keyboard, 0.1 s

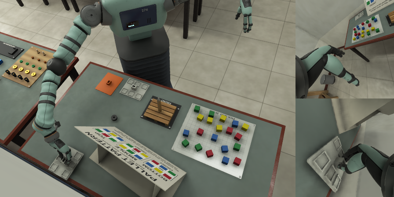R -495 976 340, -23 86 -45, 89 0 -45, 12, tips 13 27 104, 18 52 105, 5 53 105. L 368 723 877, 0 100 0, -22 0 98, 81, tips 13 10 103, 18 -89 104, 3 -90 105. Base. Camera 1008, -9 83 56, 99 11 0

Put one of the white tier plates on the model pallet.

R> d3 r11 w6 e1 x12 thumb 0 -3 2 index -1 3 2 middle 0 1 0
